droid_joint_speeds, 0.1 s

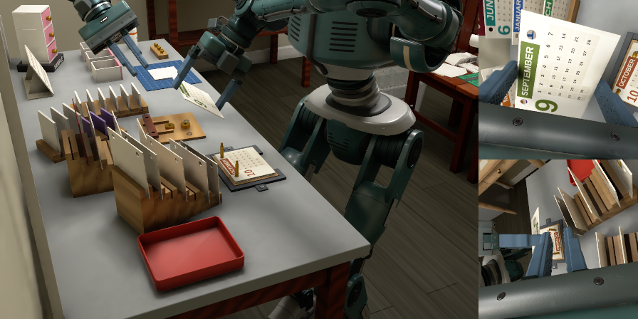R joints 114 49 -112 80 -30 75 -37, 503 -174 1072, -11 71 -69, 83 -32 -46, 16. L joints 116 5 -104 112 -107 62 -3, 401 -108 999, 50 -29 -82, -72 39 -58, 99. Torso joints 356. Base. Camera 1125 682 1464, -63 -59 -51, -68 73 0

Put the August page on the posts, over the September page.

[-0.22, -0.54, 0.14, -0.60, -0.29, -0.11, -0.55, 0.85, -0.18, -0.04, 0.01, 0.20, 0.52, 0.20, 0.12, 0.15, 0.000, 0.000, 0.000, 0.00]
